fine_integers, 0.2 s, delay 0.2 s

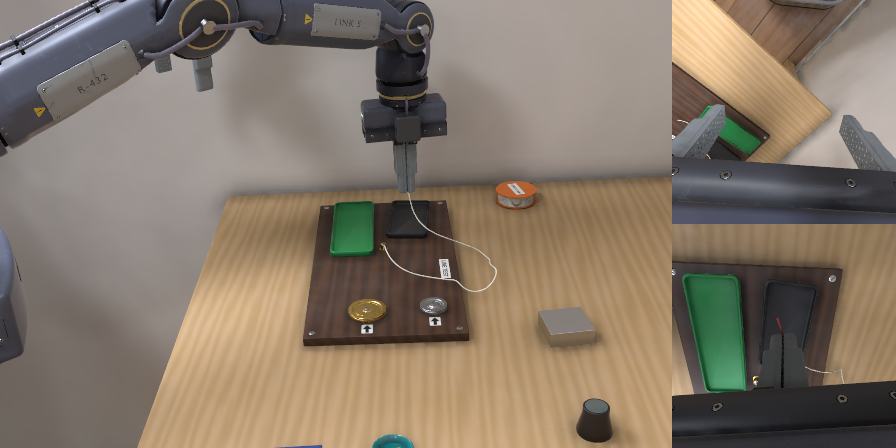R 685 -232 72, 0 -1 -100, 87 -50 1, 0. L 439 -82 258, 0 0 -100, 0 100 0, 110. Camera -21 -1119 568, 49 75 -44, 82 -57 -7
68473,-23173,7155,27161,15659,-16,23,43866,-8162,25784,-1,-31395,-30,11000

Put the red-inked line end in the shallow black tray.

68565,-23046,6220,27158,15673,6,307,43840,-8162,25796,-1,-31405,-17,11000
